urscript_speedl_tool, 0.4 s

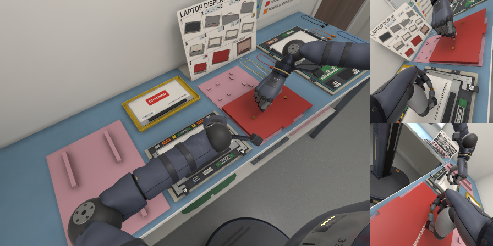R 279 602 484, -4 100 -4, -69 -6 -72, 1, tips 18 34 106, 19 56 108, 7 45 63, -10 42 56, -22 42 51. L 89 600 359, 1 100 7, -15 7 -99, 1, tips 18 -35 106, 18 -57 108, 7 -45 63, -10 -43 56, -22 -42 51. Base. Camera 634, -4 82 58, 100 5 0

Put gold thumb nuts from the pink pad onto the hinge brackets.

speedl(in_tool([0.003, 0.189, 0.010, 0.01, 0.05, -1.00]), a=5) # right
rq_move(255) # right
set_thumb([0.000, 0.000, 0.000]) # right
set_index([0.000, 0.000, 0.000]) # right
set_middle([0.000, 0.000, 0.000]) # right
set_ring([0.000, 0.000, 0.000]) # right
set_little([0.000, 0.000, 0.000]) # right
speedl(in_tool([-0.147, 0.191, -0.012, 0.00, -0.02, -0.40]), a=5) # left
rq_move(255) # left
set_thumb([0.000, 0.000, 0.000]) # left
set_index([0.000, 0.000, 0.000]) # left
set_middle([0.000, 0.000, 0.000]) # left
set_ring([0.000, 0.000, 0.000]) # left
set_little([0.000, 0.000, 0.000]) # left
set_base([0.000, 0.000, 0.000])
